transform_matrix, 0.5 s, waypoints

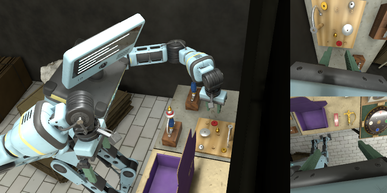R 289 -422 489, 0 0 -100, 0 -100 0, 110. L 575 153 169, 3 14 -99, -97 25 1, 39. Base. Camera 634 -895 1187, -26 71 -65, 96 23 -13
right matrix: 1.000 0.001 0.001 0.289 0.001 -1.000 0.000 -0.422 0.001 0.000 -1.000 0.489; gripper: 0.110
left matrix: -0.249 -0.968 0.026 0.575 -0.958 0.250 0.144 0.153 -0.146 0.011 -0.989 0.169; gripper: 0.039
base: 0.000 0.000 0.000

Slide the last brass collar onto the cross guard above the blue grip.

left matrix: -0.599 -0.791 0.123 0.631 -0.774 0.612 0.164 0.053 -0.205 0.003 -0.979 0.138
